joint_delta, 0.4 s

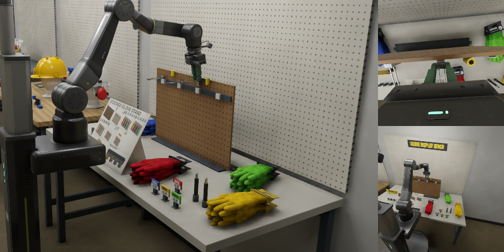R joints -5 39 57 0 73 3, 690 -14 410, 18 1 -98, 4 -100 0, 23. Torso joints 535. Base. Camera -513 -1746 718, 54 80 -25, 83 -55 4

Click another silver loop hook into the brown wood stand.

R500506493500502500477 B500500500
